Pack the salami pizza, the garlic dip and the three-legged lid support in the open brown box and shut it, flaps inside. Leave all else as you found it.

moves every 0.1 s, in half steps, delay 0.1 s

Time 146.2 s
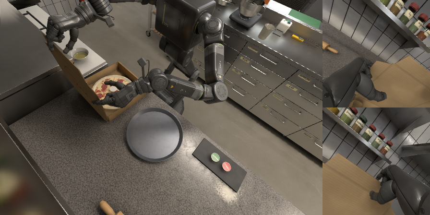C558 R416600365458580456445440443017t515524624i515569625m506543574r490540566l479539560e427600473 L453623338409531528528496596055t515500624i515405625m506456574r490460566l479461560e577637359

Rt500504500i500496500 Li500502500
R500498504499500503500t500504500i500496500
Rt500504500i500496500
R500500504498500501500t500504500i500496500
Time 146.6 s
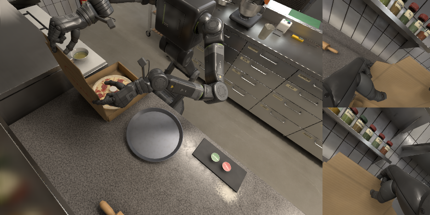C558 R417600365457579456445439443011t515529624i515565625m506543574r490540566l479539560e427601473 L453623338409531528528496596054t515500624i515406625m506456574r490460566l479461560e577637359

Rt500504500i500501500
R500498504498500501500
Rt500504500 Li500499500
R500498504498500501500t500504500
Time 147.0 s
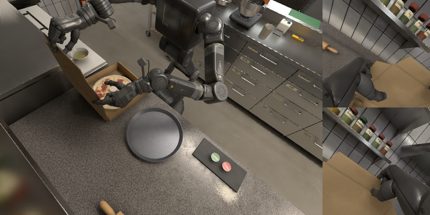C558 R417601365457578455446438443006t515533624i516565625m506543574r490540566l479539560e427601474 L453623338409531528528496596054t515500624i515406625m506456574r490460566l479461560e577637359

R500498504498500501500t500504500
Rt500504500
R499498503498500501500t500504500
hold
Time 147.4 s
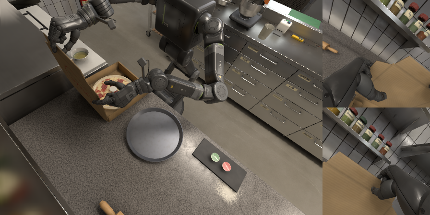C558 R417601365456578455446437444002t515538624i516566625m506543574r490540566l479539560e427601474 L453623338409531528528496596055t515500624i515405625m506456574r490460566l479461560e577637359

Rt500504500 Li500501500
R500496504
Rt500503499i500495499
Rt501514494i502484495m500500498r500500498l500500498
Rt503525488i504474490m500500497r500500497
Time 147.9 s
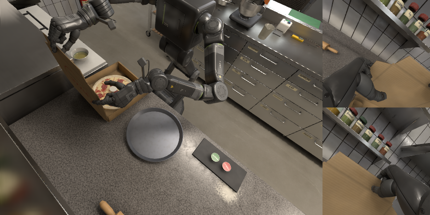C558 R417601365456578455446437444000t516541624i515564625m506543574r490540566l479539560e427601474 L453623338409531528528496596055t515500624i515406625m506456574r490460566l479461560e577637359

Rt503528486i504475489m500500497l501500497
R499496506t503527486i504479491m500500497r500500497
Rm500500497r500500497l501501497e500492500 Li500501501
Rm500500497r500500497
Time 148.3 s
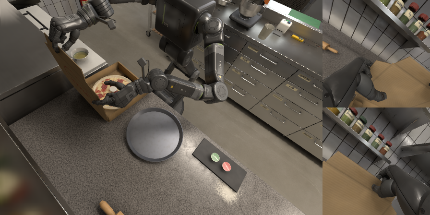C558 R417601365457578455446437444000t516544623i517558623m506544570r490540563l479539556e427601474 L453623338409531528528496596055t515500624i515405625m506456574r490460566l479461560e577637359

Ri504479491m500500497r500500497l500500498 Li500502501
Rm500500497r500500497l500500498
Lt500497500i500499500
R500496504494500506500t504526486m500500497r500501498l500501498 L502498503t500495500
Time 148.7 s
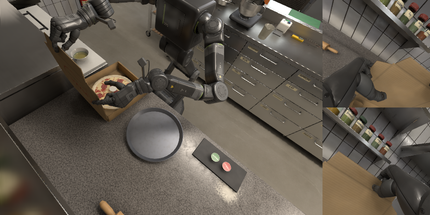C558 R417601365457578455446438444000t515544623i516558623m507544567r491540559l479540554e426600474 L453623338409531528528496596055t515500624i515405626m506456574r490460566l479461560e577637359

R503498505491500508500 L504500502498500501500t500495500
R505500509487498513500 L504502502497500502500t500495500
R505500509483498515500m500501498r499501499l500501499 L504502502t500495500
R506500510482500516500 L504502502497500502500t500495500i500499500
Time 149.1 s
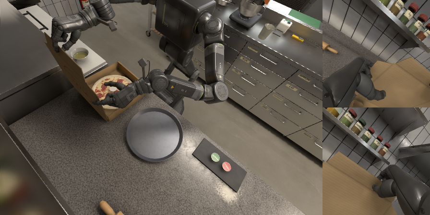C558 R417601366453573451450432447000t516544623i516558623m507544564r491541558l479541552e425603476 L454624338409530528529497596050t515494624i515403626m506456574r490460566l479461560e578637360

R505502509480500517500 L504500502497500502500t500495500i500499500
R505502509479500520500r500501499 L504502502497500502500t500496500
R505502509479500520500 L506500501497500502500t500496500
R506502510479500520500e496524509 L504500500t500496500
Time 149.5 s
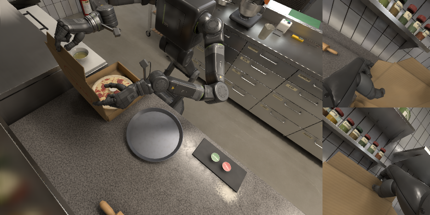C558 R418601367445560442458420456000t516544623i516558623m507545563r490542557l478542551e424609478 L454625338409530528529499596045t515489624i515402625m506456574r490460566l479461560e579638360

R505504511479500520500e496524509 L503500501498500501500
R504504510478500521500e499526506 L502500499498500501500t500497500
R505504509479500520500 L500500500
R505504509479500520500 L501496497
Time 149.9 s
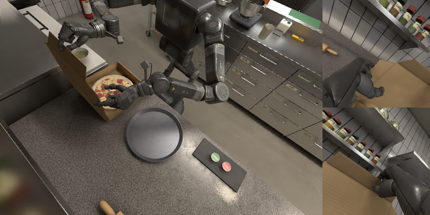C558 R418602367438545436469411467000t516544623i516558623m507545563r490542556l478542551e424613479 L455625337408529527529501596041t515485624i515402626m506456574r490460566l479461560e579639360

R505504509479500520500 L499496498t500498500
R504506507478500521500 L500496496
R504504507478500521500
R504504507479500520500 L499498498t500499500
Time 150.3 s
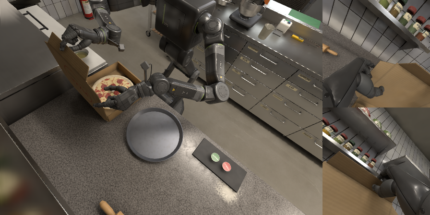C558 R419603368434531431479405478000t516544623i516558623m507545563r490542556l478542551e424618480 L455625336408529527529501596040t515484624i515402626m506456574r490460566l479461560e579638360

R503504508479500520500e505520497 L499498498t500499500
R503504508479500520500e505516497 L499498498t500503500
R503506508478500521500e507518493 L499496498t500496499i500508501m500500499r500500499l500500499
R503508505478500521500 L499496498t500501500i500502500m500501500r499500500l501500500
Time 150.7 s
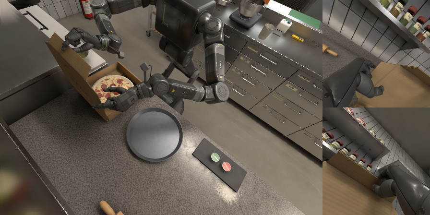C558 R420604369432513428491401490000t516544623i516558623m507545563r490542556l478542551e425622480 L455625335408529527529501596039t516483624i515402626m506456574r490460566l479461560e579638360

R503508505479500520500 L501496497t500498500i500503499
R501506506479500520500 L501498497i500501499
R501504506479500520500 L501498497i500504500
R501506506479500520500 L499498498t500499500i500506500m500499500
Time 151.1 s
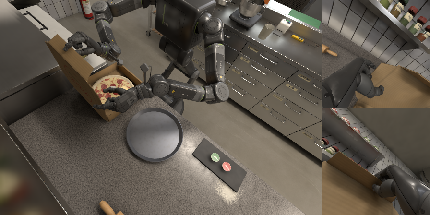C558 R420605369431495428504400504000t516544623i516558623m507545563r490542556l478542551e427626478 L455625334408529527529501596036t515482624i515407625m506457574r490460566l479461560e579637360

R500508504478500518500 L499496498t500498500i500506500
R500508504478500518500 L499496498i500505500
R501508502478500521500 L499498498i500505500
R499508503479500520500 L501498497t500498500i500505500
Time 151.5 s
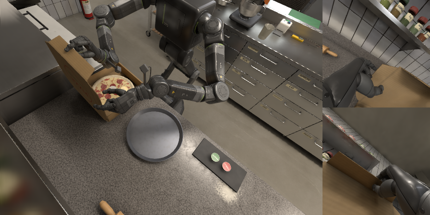C558 R420606369433475430517403518000t516544623i516558623m507545563r490542556l478542551e430630474 L454625333408529527529501596031t515481624i515414625m506456574r490460566l479461560e578637360

R499510503479500520500 L501498497i500505500
R500508504481500519500 L501496497t500498500i500505500
R500506504483500518500 L499496498t500497500i500505500
R499504503485500514500 L499496498i500505500
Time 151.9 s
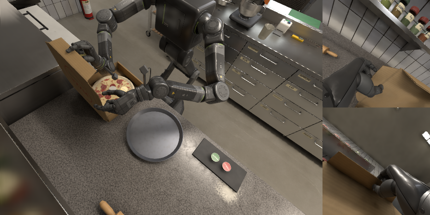C558 R420608369437460434528408529000t516545623i516558623m507545563r490542556l478542551e434632470 L454625332408529527529501596026t515479624i515420625m506456574r490460566l479461560e578637359

R499504503487500510500 L499498498t500497500i500505500
L499498498t500497500i500505500
L499496498t500497500i500505500
R500498504498500501500 L499496498t500497500i500505500
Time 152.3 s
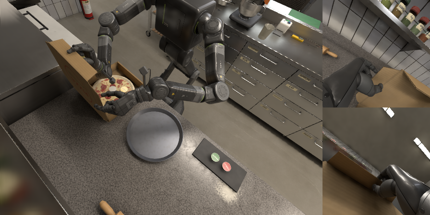C558 R420609369440451437534413536000t516545623i516558624m507545563r490542556l478542551e437633467 L454625331408529527529501596020t515476624i515425625m506456574r490460566l479461560e578636359

Rt505526486r500501499 L499496498t500497500i500505500
Lt500496500i500505500
Lt500496500i500505500
Lt500496500i500505500
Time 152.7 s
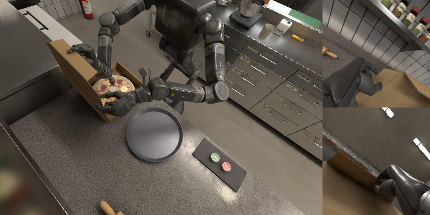C558 R420609370440450437534413536000t516545623i516558624m507545563r490543556l478542551e437633466 L454625330408529527529501596014t515472624i516431625m506456574r490460566l479461560e578636359

Lt500496500i500505500
Li500505500
Lt499496500i500505500
Lt499496500i500506500
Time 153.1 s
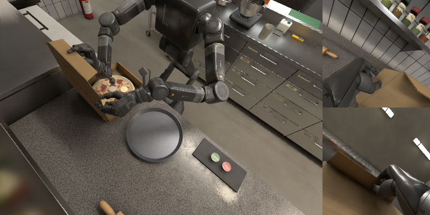C558 R420609370440450437534413536000t516545623i516558624m507545563r490543556l478542551e437633466 L454625330408529527529501596005t516467624i516438626m506456574r490460566l479461560e578636359

Lt499496500i500506500
Lt500496500i500506500
Lt500496500i501506500
Lt500495500i501506499
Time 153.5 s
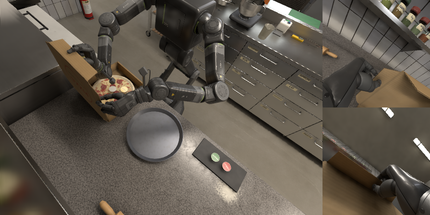C558 R420609370440450437534413536000t516545623i516558624m507545563r490543556l478542551e437633466 L454625330408529527529501596000t515463624i516444626m506456574r490460566l479461560e578636359

Lt501495499i501507498
Lt502484493i503518492m500500497r500500498l500500498
Lt503473487i505527486r500500497l500500497
Lt504470485i506529484m500500497l501500497
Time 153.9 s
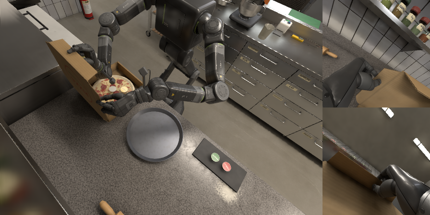C558 R420609370440450437534413536000t516545623i516558624m507545563r490543556l478542551e437633466 L454625330408529527529501596000t515461625i516447626m506456574r490460566l479461559e578636359

Lm500500497r500500497l501499497
Lm500500497r500500497
Lm500500497l500500498
Rt503515493i502488496 Lm500500497r500500497l500500498
